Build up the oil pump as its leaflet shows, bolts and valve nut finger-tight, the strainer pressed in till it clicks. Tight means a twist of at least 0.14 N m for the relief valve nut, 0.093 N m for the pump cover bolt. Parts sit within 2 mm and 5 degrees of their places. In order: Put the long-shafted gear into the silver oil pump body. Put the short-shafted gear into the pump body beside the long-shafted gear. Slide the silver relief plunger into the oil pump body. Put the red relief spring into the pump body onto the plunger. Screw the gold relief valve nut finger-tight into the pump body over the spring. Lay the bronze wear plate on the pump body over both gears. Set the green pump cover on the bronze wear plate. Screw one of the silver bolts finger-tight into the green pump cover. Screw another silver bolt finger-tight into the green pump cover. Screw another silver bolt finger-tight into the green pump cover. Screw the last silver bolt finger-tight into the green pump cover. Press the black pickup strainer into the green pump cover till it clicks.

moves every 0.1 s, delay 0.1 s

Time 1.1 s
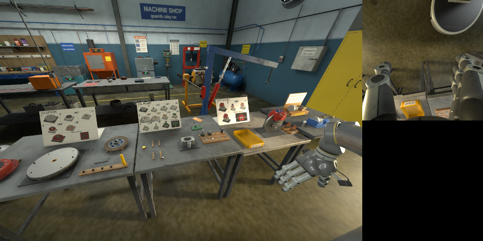C531 R637633333500600500400500504152t500408676i530590678m500590678r470590678e578539259 E503530

hold
R500498500
R500492500e500492500
R500485500e500484500
R500479500e500480500
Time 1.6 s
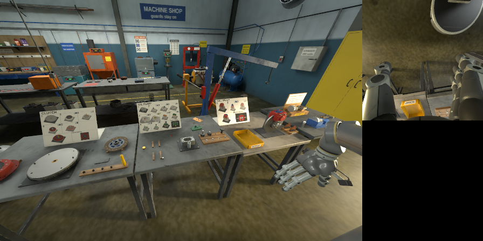C531 R638633333500600500400500504152t500408676i530590678m500590678r470590678e578539259 E503530

R499475500e498479500
R500476500e498479500
R500478500e500480500
R500480500e500480500
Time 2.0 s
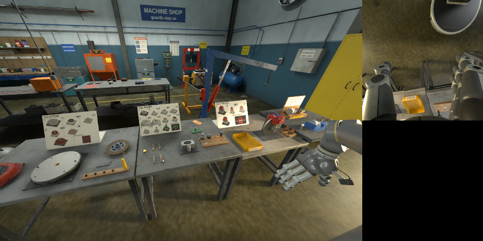C531 R637631333500600500400500504152t500408676i530590678m500590678r470590678e577538259 E503530

R500482500e501480500
R500480500e500480500
R500480500e500480500
R500481500e500480500
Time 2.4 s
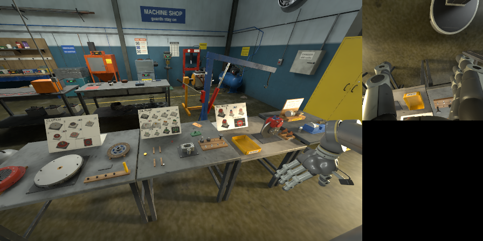C531 R637631333500600500400500504152t500408676i530590678m500590678r470590678e577538259 E503530

R500483500e501480500
R500488500e503482500
R500495500
hold
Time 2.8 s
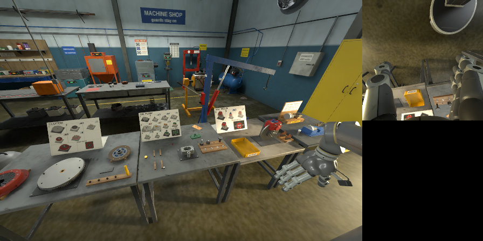C531 R637633333500600500400500504152t500408676i530590678m500590678r470590678e578539259 E503530

hold
hold
hold
hold
B505500499
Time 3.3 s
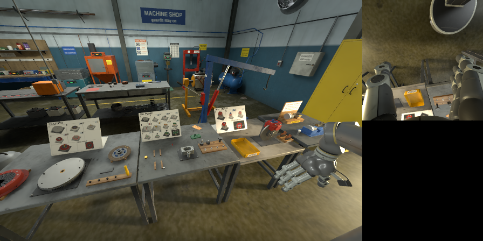C531 R637633333500600500400500504152t500408676i530590678m500590678r470590678e578539259 E503530

B513500498
B521500497
B530500495
B538500493
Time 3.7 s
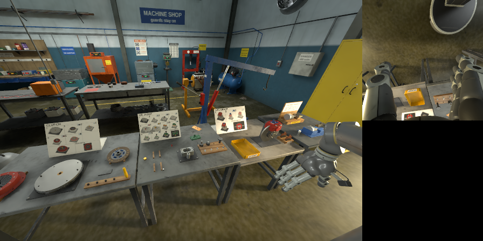C531 R637633333500600500400500504152t500408676i530590678m500590678r470590678e578539261 E503530

R500500501 B545500492
B552500491
B557499491
B562499490
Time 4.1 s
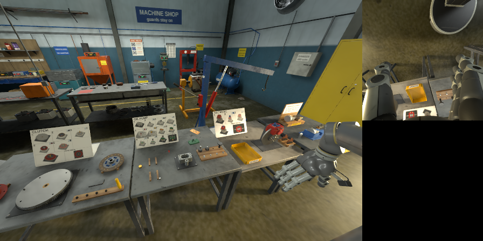C531 R637633333500600500400500504152t500408676i530590678m500590678r470590678e578539262 E503530

B565499491
B567499490
B568499490
B568499490
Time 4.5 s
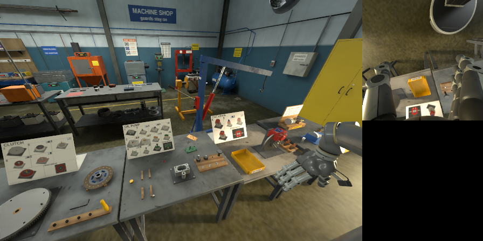C531 R637633333500600500400500504152t500408676i530590678m500590678r470590678e578539262 E503530

B567499490
B564500491
B560500491
B555500490
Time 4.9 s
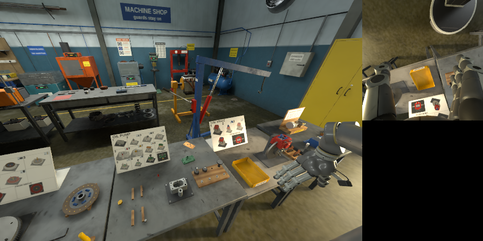C531 R637633333500600500400500504152t500408676i530590678m500590678r470590678e578539261 E503530

B550500491
B543500493
B535500494
B527500495
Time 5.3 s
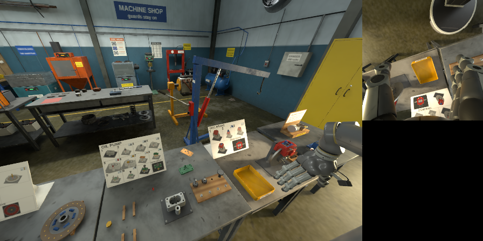C531 R637633333500600500400500504152t500408676i530590678m500590678r470590678e578539260 E503530

B519500496
B510500498
hold
hold
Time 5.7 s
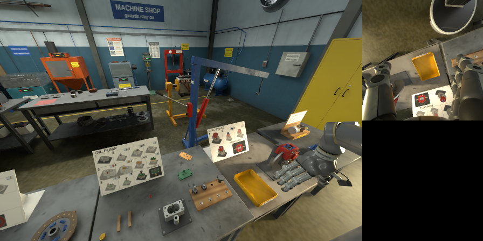C531 R637633333500600500400500504152t500408676i530590678m500590678r470590678e578539258 E503530

hold
hold
E500502
E503519
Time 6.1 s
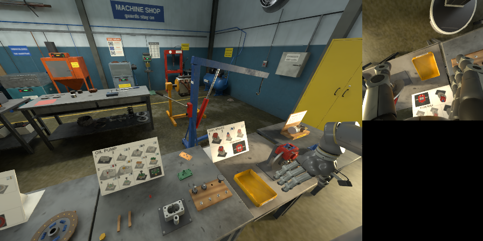C531 R637633333500600500400500504152t500408676i530590678m500590678r470590678e578539258 E503531

E509548
E515579
E518596
E517592
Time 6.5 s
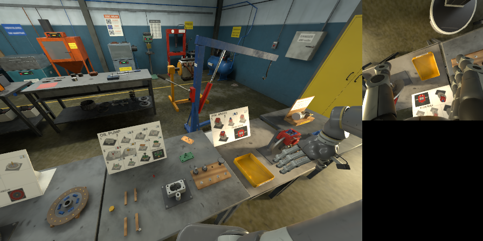C544 R642628329500600500400500509152t500408676i530590678m500590678r470590678e579534257 E505543

E512567
hold
hold
hold
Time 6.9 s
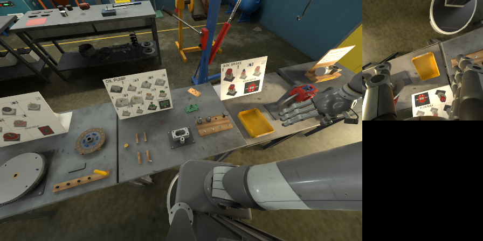C560 R646622326500600500401500514152t500408676i530590678m500590678r470590678e580528257 E508559

hold
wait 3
Ri500503499r500503499
Ri500513494r500513494
Ri500520490r500520490
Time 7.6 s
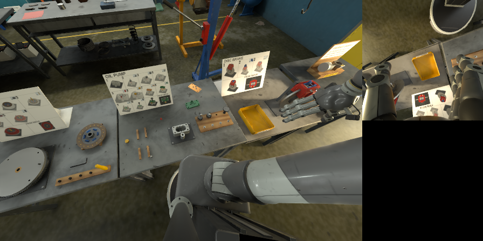C560 R647622326500600500401500514152t500408676i530594677m500590678r470594677e580528257 E508560

Ri500528482r500528482
Ri500522485r500522485
Ri500515489r500515489
Ri500508494r500508494
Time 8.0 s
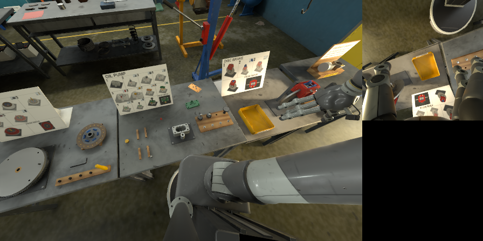C560 R647622326500600500401500514152t500407676i530622660m500590678r470622660e580528257 E508560

hold
Rt500501500m500499500
R495499501500503500500t500509500m500491500
R488496504500507500500t500512500m500488500
R476498509500513500500t500511500m500489500
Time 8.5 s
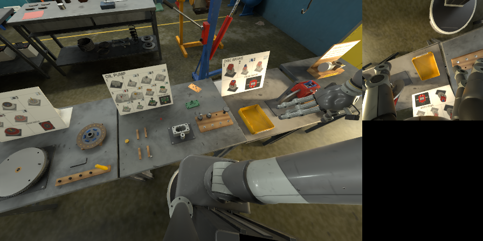C560 R645622326500600500401500517150t500412677i530624658m500585679r470624658e578527257 E508560

R463505513500520500500t500509499m500490499
R456510516500524500500t500508499m500489499
R453510516500526500500t500507500m500489500
R452511516500526500500t500507500m500488500
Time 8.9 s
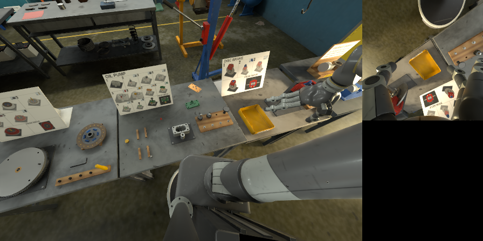C560 R629625332500600500412500547123t500424676i530624658m500570678r470624658e566523262 E508560

R452512517500526501500t500507500m500488500
R452512517500527501500t500508500m500488500
R453512517501527500500t500508500m500488500
R452513517501527500500t500508500m500488500
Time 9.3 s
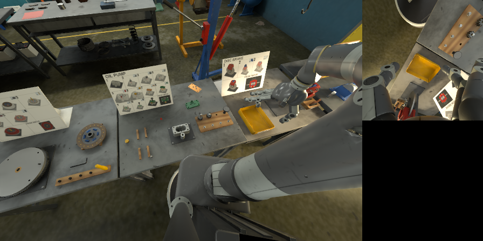C560 R607630339501600499439501579102t500431676i530624658m500557678r470624658e555521265 E508560

R452513517501527501500t500509500m500488500
R454514517500526501500t500509500m500488500
R454515516500526501500t500510500m500489500
R454516516501526501500t500510500m500495500e504501505
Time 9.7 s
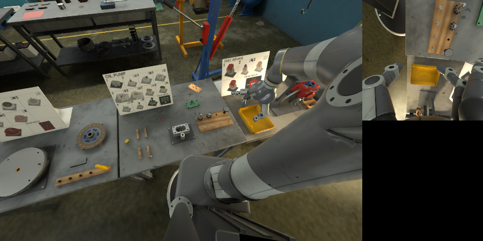C560 R586636347500600499477501597079t500440676i530624658m500543678r470624658e552521267 E508560

R455516516501526500500t500510500m500495500e509502506
R457516515501526500500t500511500
R457517515501525501500t500511500
R458518515501524501500t500511500m500499500
